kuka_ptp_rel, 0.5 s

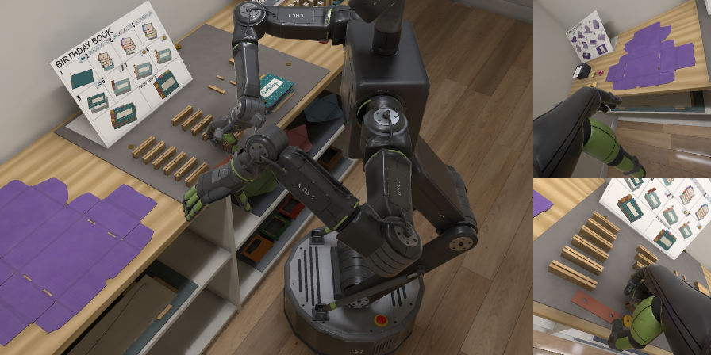R joints 93 8 -108 104 -117 100 -42, 439 -20 875, 0 0 -100, 76 -65 0, 25, tips 16 18 109, 17 72 108, 6 44 74, -10 40 66, -21 39 60. L joints 89 88 -59 119 85 -84 31, 402 391 1098, 0 -1 -100, -100 0 0, 96, tips 15 12 123, 21 -106 124, 4 -106 125, -13 -107 122, -28 -104 102. Torso joints 395. Base. Camera 274 1145 1990, 2 -69 -73, -100 -2 -2

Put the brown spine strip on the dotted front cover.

R: PTP_REL {A1 -2.86, A2 -1.90, A3 -2.30, A4 -3.91, A5 -2.56, A6 -2.55, A7 -0.22}
R: GRIP(19.9)
R: SET_thumb({thumb_x 1.0, thumb_y 2.2, thumb_z -4.7})
R: SET_index({index_x -0.2, index_y 4.3, index_z 1.1})
R: SET_middle({middle_x 0.1, middle_y -0.4, middle_z 1.0})
R: SET_ring({ring_x 0.0, ring_y -0.1, ring_z 0.7})
R: SET_little({little_x -0.4, little_y 0.0, little_z 0.7})
L: PTP_REL {A1 0.03, A2 0.02, A3 0.02, A4 0.07, A5 0.01, A6 -0.03, A7 0.05}
